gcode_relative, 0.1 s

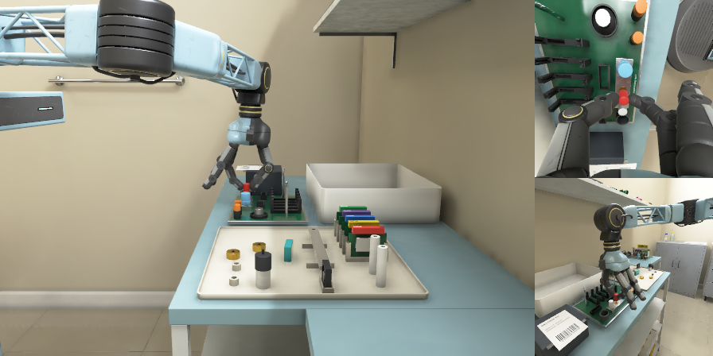R 638 289 72, -6 -2 -100, -99 -12 6, 12, tips 0 -19 175, 30 102 174, 0 16 177, -30 95 176. Camera 830 -856 321, -12 97 -20, 99 12 0

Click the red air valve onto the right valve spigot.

G91 G1 X0.0 Y-1.0 Z-2.0 A0.5 B0.0 C-0.5 S0.0
